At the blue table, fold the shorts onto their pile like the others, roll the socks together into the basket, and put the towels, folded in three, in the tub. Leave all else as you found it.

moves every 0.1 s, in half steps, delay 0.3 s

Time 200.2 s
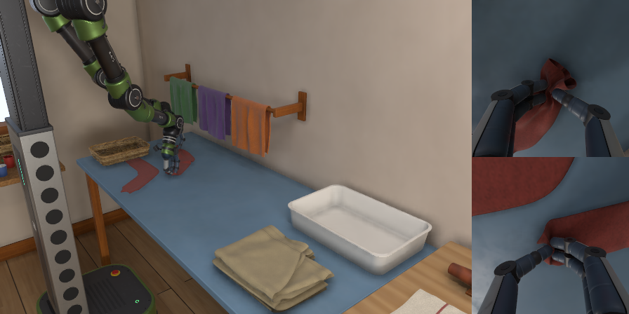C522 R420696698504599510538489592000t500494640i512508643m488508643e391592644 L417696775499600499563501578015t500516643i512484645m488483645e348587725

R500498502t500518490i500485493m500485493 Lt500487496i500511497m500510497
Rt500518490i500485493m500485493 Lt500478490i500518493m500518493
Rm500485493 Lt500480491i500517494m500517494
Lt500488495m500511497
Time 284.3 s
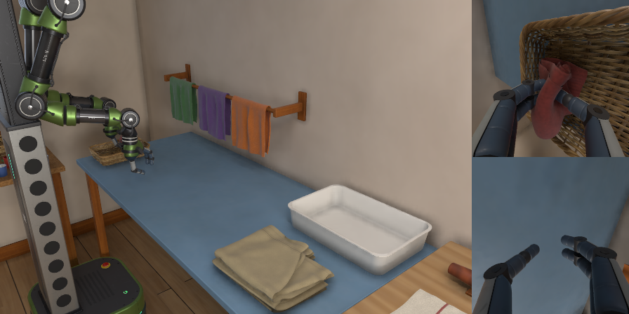C522 R400670654527585544544448573034t500474646i512525646m488525646e315589614 L352684766553575539439566456007t500511642i512486646m488487645e271595701

L484518488510500487500
hold
L496504497503500496500
hold
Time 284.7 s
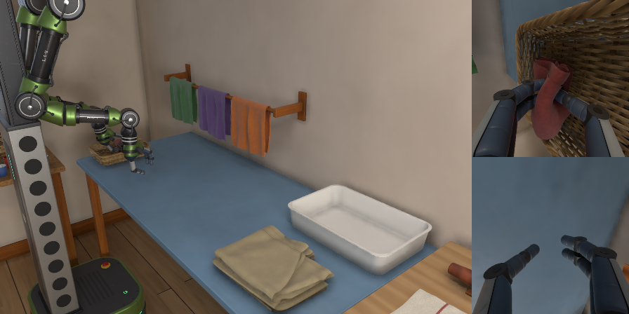C522 R400670654527585544544448573034t500474646i512525646m488525646e315589614 L348688763562564545449577462007t500510641i512486646m488487645e266593697

hold
hold
hold
hold
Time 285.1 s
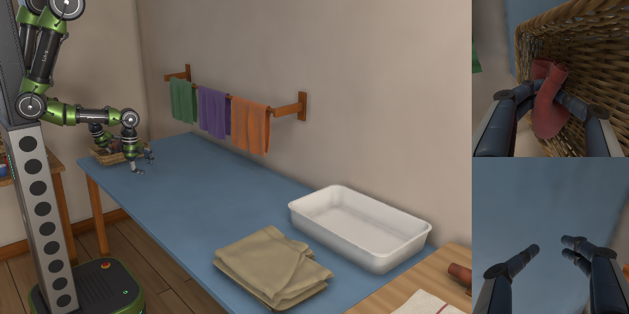C522 R400670654527585544544448573034t500474646i512525646m488525646e315589614 L347689762564562546450579464007t500510641i512486646m488487645e265593696

L500502500
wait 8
L502484502497500506500
L502468502492500511500
L504446503488500516500
L502432500485500520500
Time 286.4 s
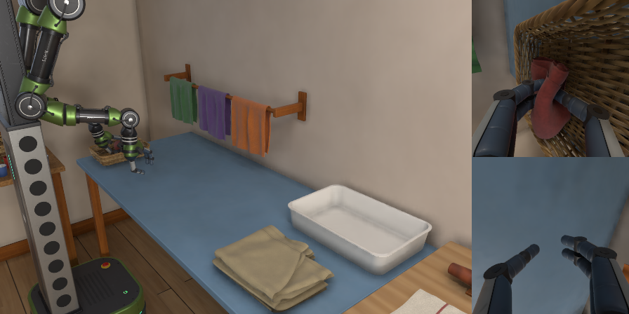C522 R400670654527585544544448573034t500474646i512525646m488525646e315589614 L347689762564562546450579464007t500510641i512486646m488487645e266593696

L498422498485500520500
L493420495485500518500
L487422490488500514500
L484426488490500513500
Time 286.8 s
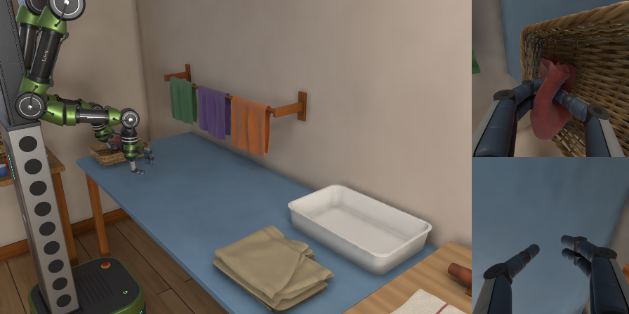C522 R400670654527585544544448573034t500474646i512525646m488525646e315589614 L347680762557571542443571459007t500510641i512486646m488487645e265593696

L476436482493498509500
L472444482495498507500
L472458482
L480468485497500504500
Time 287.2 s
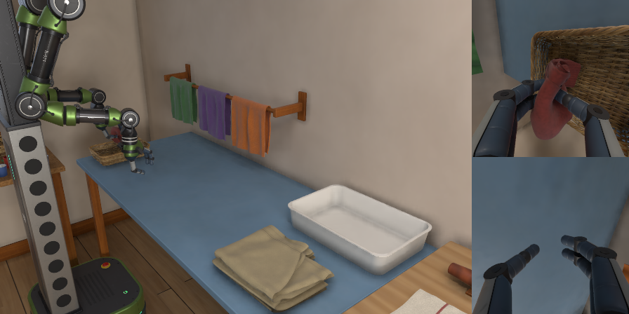C522 R400670654527585544544448573034t500474646i512525646m488525646e315589614 L345667760550578536436562454007t500511641i512486646m488487645e263592695

L487482490
L495492495
hold
hold
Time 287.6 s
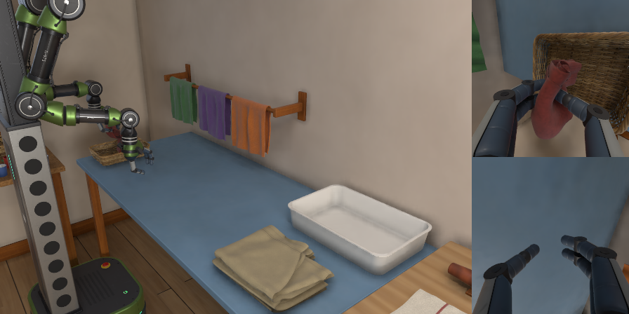C522 R400670654527585544544448573034t500474646i512525646m488525646e315589614 L340660757548581535435559453007t500511642i512486646m488487645e260590692

hold
hold
hold
hold
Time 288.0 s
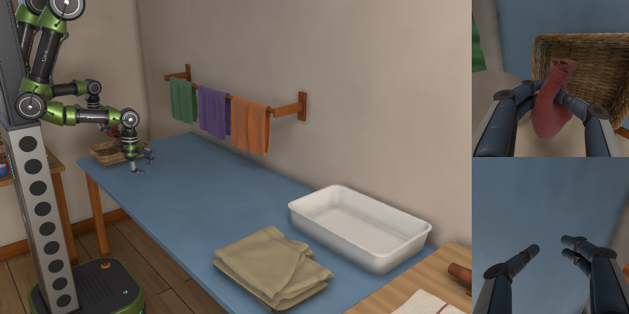C522 R400670654527585544544448573034t500474646i512525646m488525646e315589614 L340659757548581535435559452007t500511642i512486646m488487645e260590692

hold
hold
hold
hold
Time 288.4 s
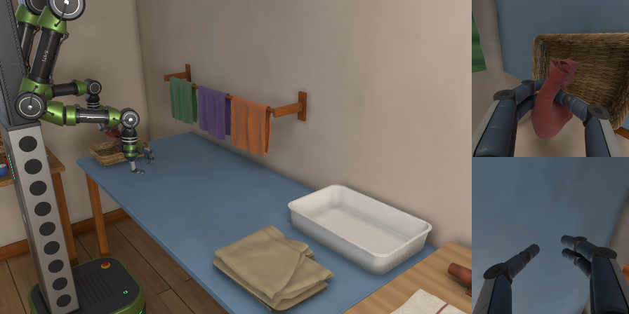C522 R400670654527585544544448573034t500474646i512525646m488525646e315589614 L340659757548581535435559452007t500511642i512486646m488487645e260590692

hold
hold
hold
hold
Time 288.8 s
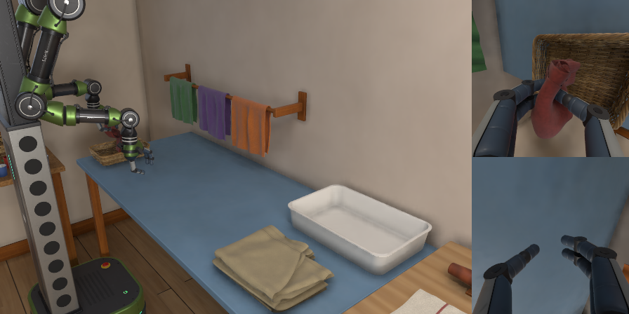C522 R400670654527585544544448573034t500474646i512525646m488525646e315589614 L340659757548581535435559452007t500511642i512486646m488487645e260590692

hold
hold
hold
hold
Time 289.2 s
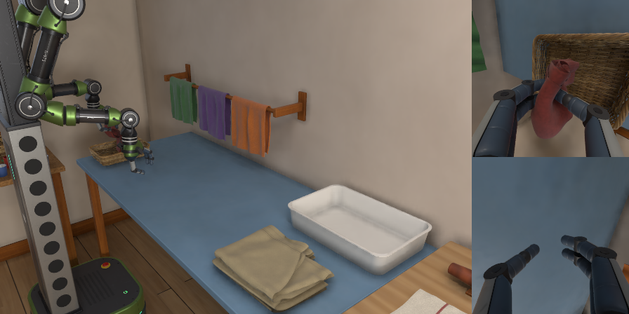C522 R400670654527585544544448573034t500474646i512525646m488525646e315589614 L340659757548581535435559452007t500511642i512486646m488487645e260590692

hold
L489498492498500502500
L480500485495500505500
L478506483493500509500
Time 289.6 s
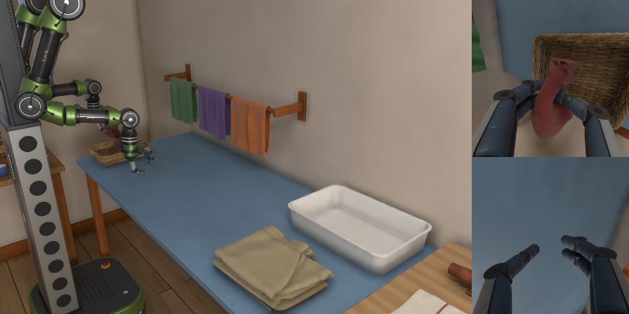C522 R400670654527585544544448573034t500474646i512525646m488525646e315589614 L340659757548581535435559452007t500511642i512486646m488487645e260590692

L485514490492500513500
L502522502492498513500
L518524515492498513500
L533522525493500509500
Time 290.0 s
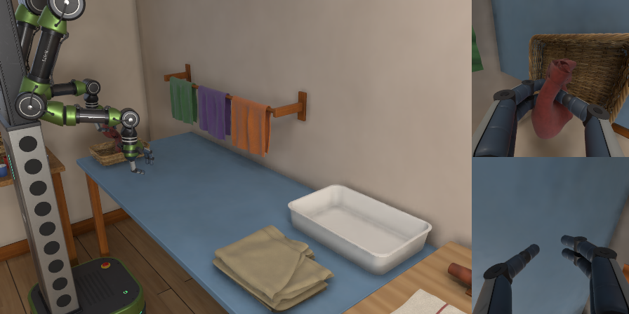C522 R400670654527585544544448573034t500474646i512525646m488525646e315589614 L337660755545583532433555451007t500511642i512486646m488487645e259590691

L542516530493500509500
L546512533
L546514531495500505500
L542518530
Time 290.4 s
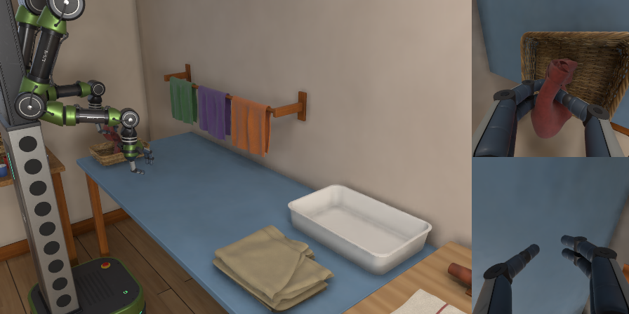C522 R400670654527585544544448573034t500474646i512525646m488525646e315589614 L340664757539587529429549449007t500511642i512486646m488487645e266594697

L540522530
L536526528
L533530523
L528536518503498496500
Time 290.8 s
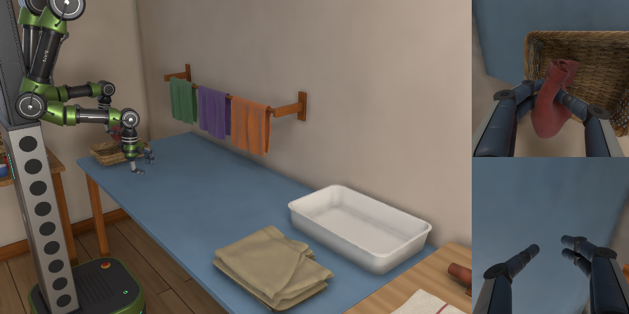C522 R400670654527585544544448573034t500474646i512525646m488525646e315589614 L348667763537589526428545448007t500511642i512487646m488487645e275597705

L522540515505498495500
L516542512505500495500
L513540510505500495500
L507534505
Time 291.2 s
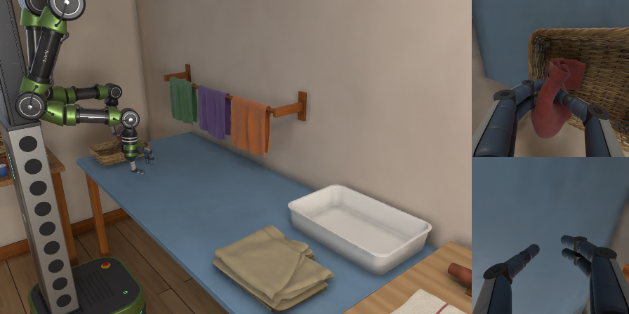C522 R400670654527585544544448573034t500474646i512525646m488525646e315589614 L354672767537589527428546448007t500511642i512487646m488487645e279598709

L504528503503500496500
hold
L500506500
hold
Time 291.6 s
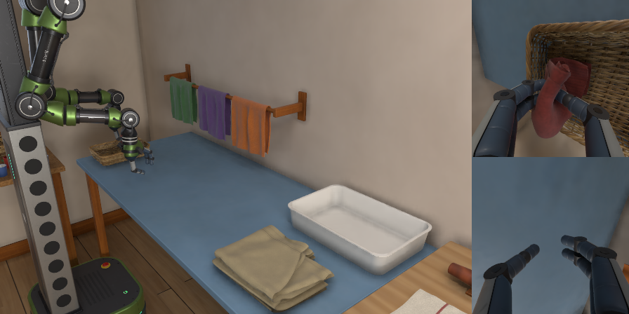C522 R400670654527585544544448573034t500474646i512525646m488525646e315589614 L356679769540587529430549449007t500511642i512487646m488487645e281598710

hold
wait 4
L493504495503498494500
L487508490508498489500
L480516485513500482500
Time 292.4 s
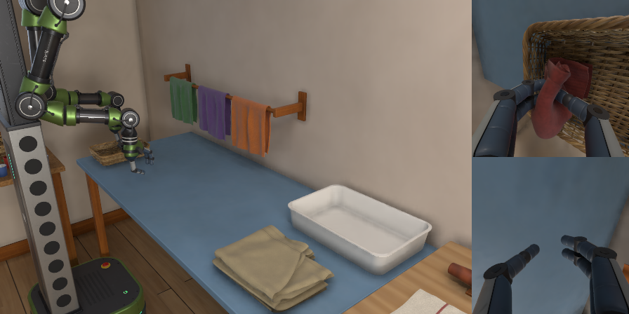C522 R400670654527585544544448573034t500474646i512525646m488525646e315589614 L356680769541587530430550449007t500511642i512487646m488487645e281598710

L474520482518500474500
L473524480520500471500
L473524480522500471500
L476524482520500475500
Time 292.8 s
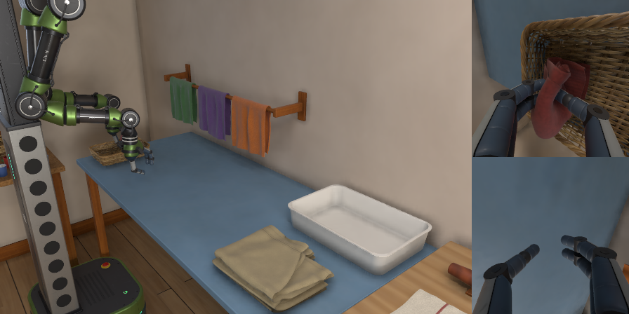C522 R400670654527585544544448573034t500474646i512525646m488525646e315589614 L354683767548580535435559453007t500511642i512487646m488487645e276597705

L480524485517500478500
L485522490513498482500
L489518492508498487500
L493510495505500493500
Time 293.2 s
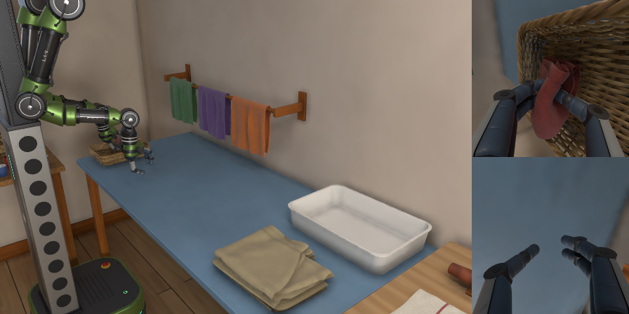C522 R400670654527585544544448573034t500474646i512525646m488525646e315589614 L350687764560567544445574461007t500510641i512486646m488487645e268594699

L496504497503500496500
hold
hold
hold
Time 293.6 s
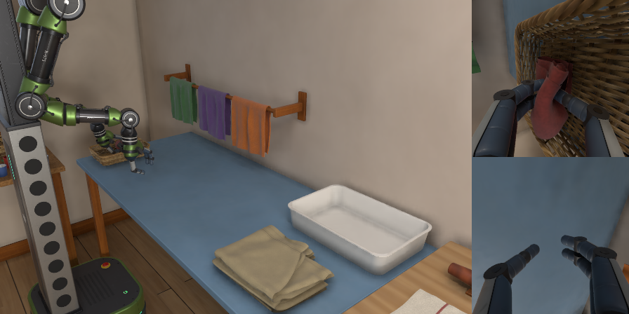C522 R400670654527585544544448573034t500474646i512525646m488525646e315589614 L349689763563562546450579464007t500510641i512486646m488487645e267594697

hold
L500500500
L502502500
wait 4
L500498500
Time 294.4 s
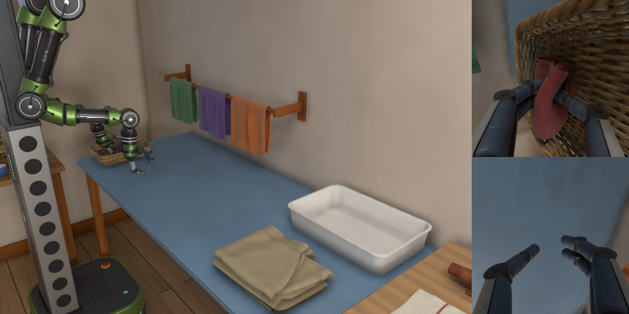C522 R400670654527585544544448573034t500474646i512525646m488525646e315589614 L349689763564562547450579464007t500510641i512486646m488487645e267594698

L498494500t500487495i500514494m500513495
L498494500498500502500t500501501i500502498m500501499
L496494497495500505500t500510504i500494500m500494501
L496494497493500509500t500516504i500489501m500488501
L494494497490500513500t500512503i500492501m500492501
L495492495490500515500t500514501i500490500m500489500
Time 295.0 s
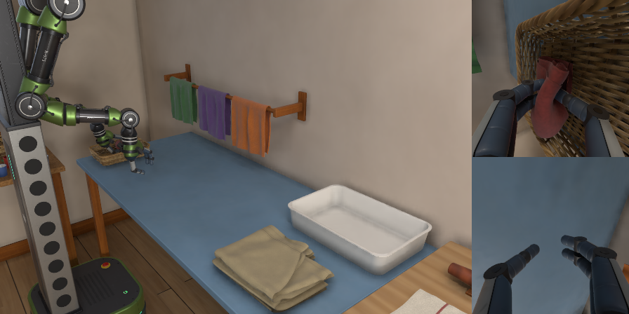C522 R400670654527585544544448573034t500474646i512525646m488525646e315589614 L348688763563563546449578463013t500514643i512484646m488484646e267594697

L491490493490500515500t500504500i500496500m500496500
L491486493490500515500t500505500i500494500m500494500
L489482492490500513500i500496500
L491474493490500515500t500503500i500496500m500496500
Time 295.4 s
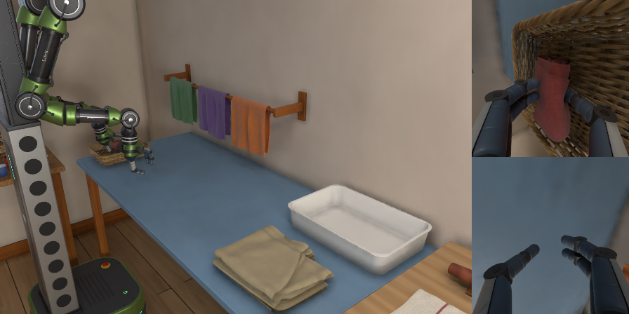C522 R400670654527585544544448573034t500474646i512525646m488525646e315589614 L347687762558570542443571459039t500530646i512474647m488473647e267594698

L491466493490500513500
L493452495493500509500
L495442495
L500432500
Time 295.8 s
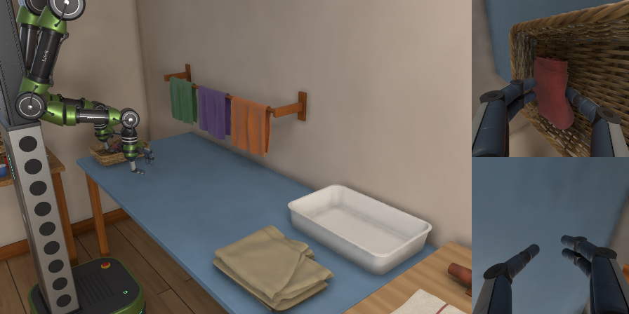C522 R400670654527585544544448573034t500474646i512525646m488525646e315589614 L345683761551577538438564455045t500532646i512470647m488470647e267594698

L506428503
L509432507
L511442508
L509464507
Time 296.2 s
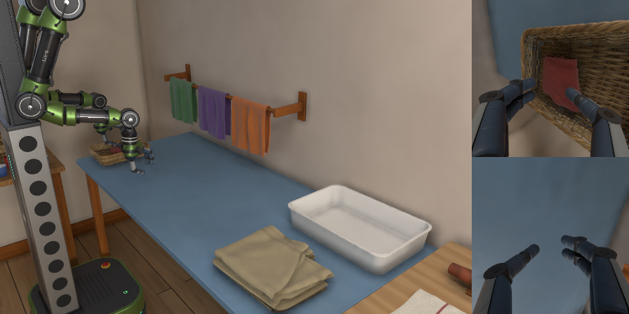C522 R400670654527585544544448573034t500474646i512525646m488525646e315589614 L345672761550579536437562453046t500532646i512469647m488469647e265593696

L505482505
hold
hold
hold
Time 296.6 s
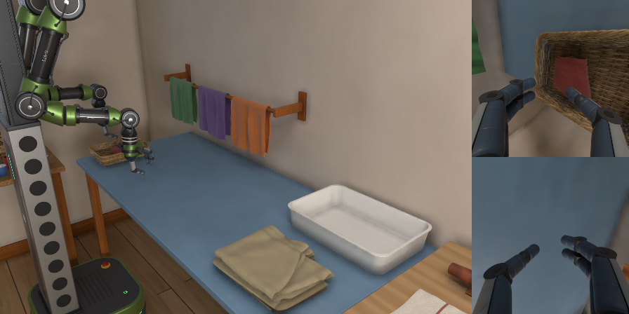C522 R400670654527585544544448573034t500474646i512525646m488525646e315589614 L347665762550579536437562453046t500532646i512469647m488469647e265593696

hold
R505492521505504505500 L509494509495498495500t500494500i500505500m500505500
R512484542512508512500 L517486521487496490500
R522472574521514519500 L531476539478494483500i500505500m500505500
R529466593527518526500 L538470548471492480500t500496499
R533462606530520529500 L543466555467490475500t500492498i500506499m500506499
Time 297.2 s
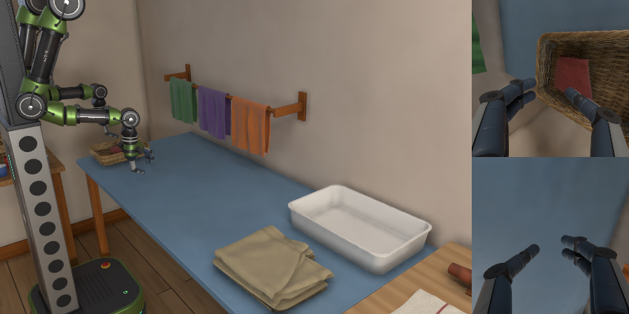C522 R401668657526585546546447571034t500474646i512525646m488525646e317590614 L348664763552578535439562451039t500529646i512472647m488472647e267593696

R533460610532520531500 L544464557467490475500t500499500i500501500m500501500
R531460610532520531500 L544464559468490473500t500502500
R531460610532520531500 L542464559468490473500t500504501
R531460610532520531500 L540464556468490473500
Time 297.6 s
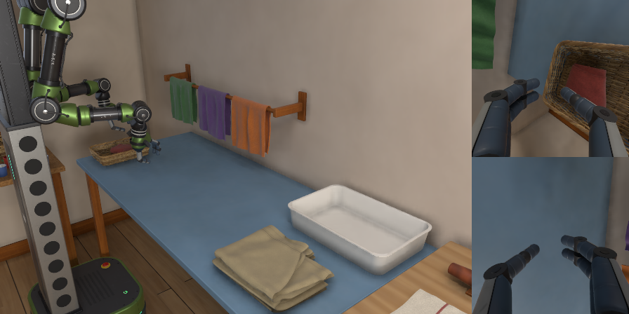C522 R406662674519580557562445556034t500474646i512525646m488525646e329594616 L355659772560576524450559437028t500522645i512477646m488477646e278597701

R531460610534520529500 L540464556467490475500i500499500
R529458609534520529500 L543464555467492475500
R529460609534520529500 L543464555466490473500
R529460609532520531500 L543464555466490473500
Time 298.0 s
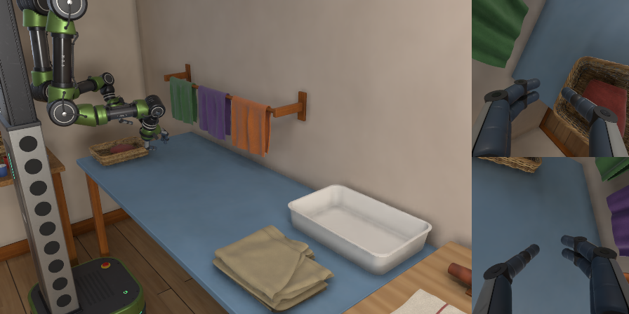C522 R411655693514571569577449538034t500474646i512525646m488525646e342598621 L363652781571569513463553423034t500526646i512476647m488475647e288599712

R531460610532522531500 L543464555466490473500
R531458608532522531500 L541464554468490473500
R531460608534522529500 L541464554468490473500
R529460607534522529500 L541464554467490475500
